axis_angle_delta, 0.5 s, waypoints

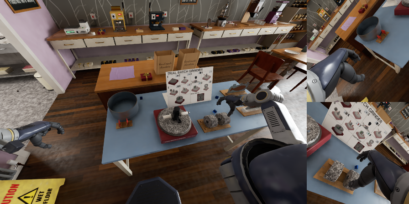R 427 -561 169, 0 0 -100, 100 -1 0, 83, tips 15 -2 124, 24 96 125, 6 95 125, -10 40 66, -21 40 59. L 397 380 238, 0 0 -100, -94 34 0, 49, tips 15 -15 125, 24 -79 125, 6 -79 125, -10 -40 66, -21 -39 60. Base. Camera 110 -18 691, 67 -15 -73, -21 -98 0

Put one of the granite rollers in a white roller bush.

right position: -0.9 -4.4 -2.5; rotation: -1.00 0.00 0.00 20.0; gripper: 9.6; thumb: 0.0 -0.9 -0.1; index: 0.0 0.9 -0.1; middle: 0.0 1.0 0.0; little: 0.0 0.0 0.0
left position: 0.0 0.0 0.0; rotation: -1.00 -0.06 -0.04 0.1; gripper: 5.0; thumb: 0.0 0.0 0.0; index: 0.0 0.0 0.0; middle: 0.0 0.0 0.0; ring: 0.0 0.0 0.0; little: 0.0 0.0 0.0
base: 0.0 0.0 0.0
